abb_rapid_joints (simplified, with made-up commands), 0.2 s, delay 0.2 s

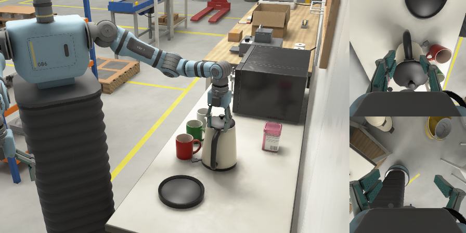R joints 70 0 45 0 -115 0, 553 -211 326, 0 0 -100, 0 -100 0, 120. L joints 28 55 65 48 -103 -69, 359 555 226, 0 0 -100, -75 -66 0, 60. Torso joints 487. Camera 1450 -114 930, -81 36 -46, 41 91 -1
T_ROB_R: MoveAbsJ [69.8,-0.1,45.3,-0.1,-115.1,0.0], v10, fine, tool0;
T_ROB_R: g_MoveTo 119.9;
T_ROB_L: MoveAbsJ [28.3,55.3,65.4,48.0,-102.9,-69.0], v10, fine, tool0;
T_ROB_L: g_MoveTo 59.9;
Set_torso [487.3];

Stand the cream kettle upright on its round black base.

T_ROB_R: MoveAbsJ [69.7,-0.1,45.6,-0.1,-115.3,0.1], v10, fine, tool0;
T_ROB_L: MoveAbsJ [31.5,51.0,63.5,43.4,-103.1,-63.3], v100, fine, tool0;
